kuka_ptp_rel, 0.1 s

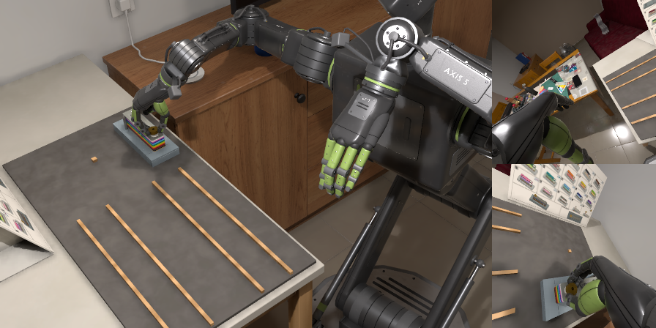R joints 120 115 -110 129 52 -88 62, 299 -531 927, -1 -1 -100, 64 -77 0, 16, tips 15 32 124, 24 62 125, 6 63 125, -10 43 56, -22 42 51. L joints 131 35 -79 115 99 -101 80, 365 91 1190, 0 0 -100, -100 0 0, 96, tips 15 12 123, 21 -106 124, 4 -106 125, -13 -107 122, -28 -104 102. Torso joints 361. Base. Camera 1082 577 1945, -53 -54 -65, -67 74 -6

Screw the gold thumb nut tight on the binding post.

R: PTP_REL {A1 -0.32, A2 -2.26, A3 -0.63, A4 -0.39, A5 -0.25, A6 -3.41, A7 6.78}
R: GRIP(0.9)
